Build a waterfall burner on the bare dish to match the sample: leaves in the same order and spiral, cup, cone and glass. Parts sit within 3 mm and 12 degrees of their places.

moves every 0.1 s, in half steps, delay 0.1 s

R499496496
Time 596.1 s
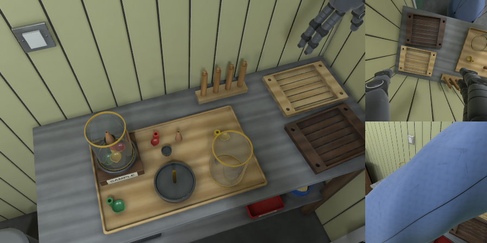C558 R606660425500600500410500455152t500408677i515590678m485590678e654561323

B499500503
B498501511
B496503521
B493505532
B491506542
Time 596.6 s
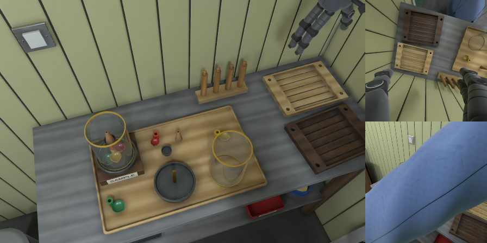C558 R593660425499600500413499451152t500408677i515590678m485590678e646561326

B489507552
B487508561
B485509568
B484509574
B483510580
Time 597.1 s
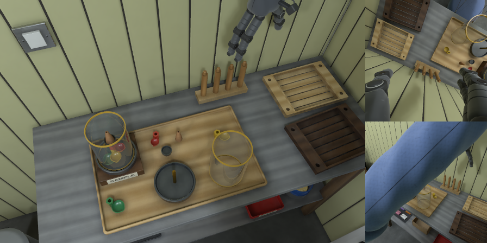C558 R532660418500600500428500430152t500408677i515590678m485590678e613561335

B482511582
B482511582
B482510584
B482510582
R502498499 B483510578
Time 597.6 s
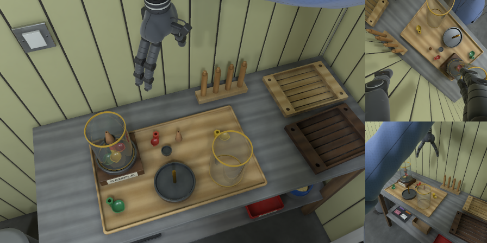C558 R472660394500600500449500414152t500408677i515590678m485590678e568561335

B484510574
B486509568
B487508561
B489507551
B491505541
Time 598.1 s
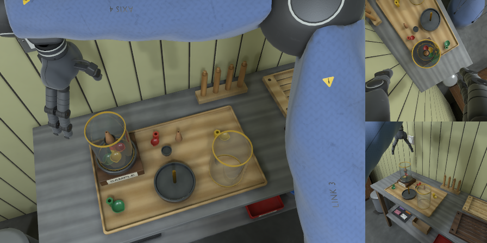C558 R426660361500600500471500404152t500408677i515590678m485590678e533561326

B493504531
B496503521
hold
hold
hold
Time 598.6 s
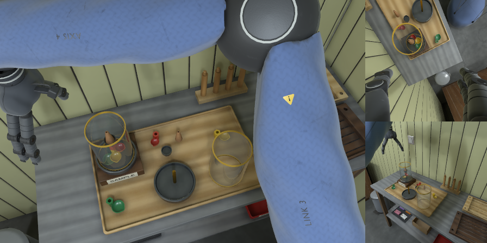C558 R415660350500600500477500403152t500408677i515590678m485590678e524561322

hold
hold
hold
hold
hold
R506500488t500507500i500493500m500493500
